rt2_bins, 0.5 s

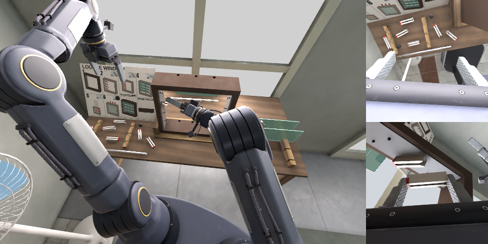R 498 272 247, 21 98 1, -61 12 78, 69. L 420 500 376, 0 0 -100, 0 -100 0, 110. Base. Camera 42 32 750, 57 24 -78, 39 -92 0

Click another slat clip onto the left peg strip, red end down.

0 140 147 142 177 108 153 118 128 128 128 128 128 128 0 128 128 128
